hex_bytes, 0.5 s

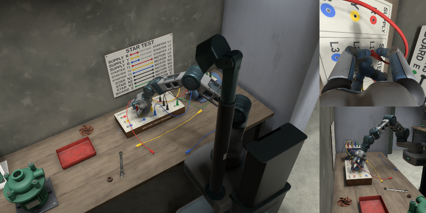R -208 1163 1276, -38 86 33, 22 -26 94, 0, tips 0 -21 157, 26 0 161, 0 -24 98, -15 0 155. Base. Camera 2006, -4 67 74, 100 7 0

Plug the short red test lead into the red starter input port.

7F97FC8018007E67F8FFF80082A8107DD8007EB80080080078F80080A800800800
